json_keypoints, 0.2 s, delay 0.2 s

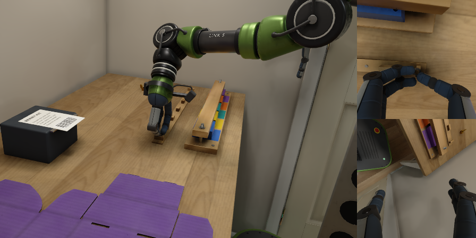R 230 -226 161, 41 0 -91, 91 0 41, 126, tips 0 -75 146, 12 74 147, -12 74 147. L 342 304 15, -2 3 -100, -39 92 3, 1, tips 0 9 129, 12 -11 131, -12 -7 129. Base. Camera -105 880 373, 52 -76 -39, -80 -59 9
{"right": {"points": [181.0, -225.6, 270.8, 163.6, -225.6, 131.4, 296.8, -225.4, 191.3], "thumb": [0.0, -74.9, 145.6], "index": [11.5, 73.7, 146.7], "middle": [-11.5, 73.7, 146.7]}, "left": {"points": [344.2, 300.6, 135.3, 338.0, 314.0, 15.7, 346.3, 294.5, 15.0], "thumb": [0.0, 9.4, 129.0], "index": [11.5, -11.4, 131.1], "middle": [-11.5, -6.6, 129.5]}, "base": [0.0, 0.0, 0.000]}

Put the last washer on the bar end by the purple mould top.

{"right": {"points": [180.9, -225.4, 270.9, 163.4, -225.5, 131.5, 296.7, -225.2, 191.4], "index": [11.5, 73.6, 146.8], "middle": [-11.5, 73.6, 146.8]}, "left": {"points": [344.5, 300.7, 137.7, 338.5, 313.6, 18.1, 346.4, 295.1, 17.4], "thumb": [0.0, 8.1, 128.4], "index": [11.5, -8.4, 129.9], "middle": [-11.5, -6.9, 129.4]}}
